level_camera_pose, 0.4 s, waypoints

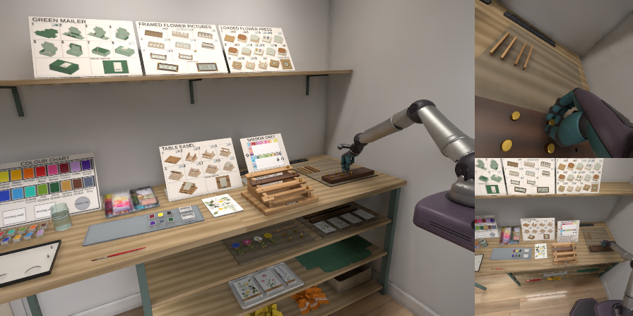R 629 530 1494, 0 100 0, -7 0 100, 6, tips 15 36 124, 24 56 125, 6 57 125, -10 41 63, -21 39 57. Base. Camera 580, -1 27 96, 100 4 0
R657632623500600500493500600006t500500500i500500500m500500500r500500500l500500500 B500500500

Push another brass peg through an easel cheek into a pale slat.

R657624623500600500493500600000t501511496i499494498m500495497r500500495l501501497
